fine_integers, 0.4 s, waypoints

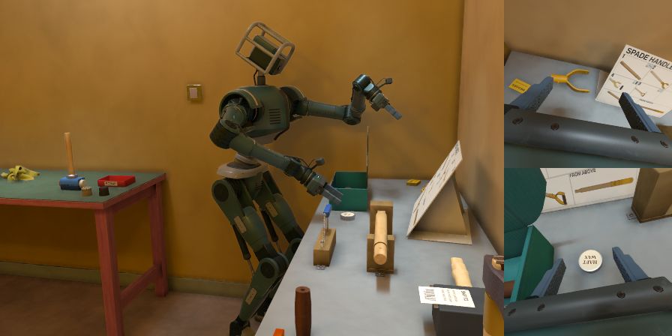R 493 -239 78, 79 24 -56, 29 -96 0, 79. L 595 167 347, 74 10 -67, 21 -97 9, 110. Base. Camera 1123 -1811 533, -53 83 -19, 85 53 -3
49301,-23860,7779,-26314,-3947,-14018,7866,59492,16701,34742,-28433,-3616,-12729,11000,0,0,0

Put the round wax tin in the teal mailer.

49563,-23657,7072,-26320,-3895,-14021,7566,59508,16639,34712,-28468,-3605,-12738,11000,-5,26,1
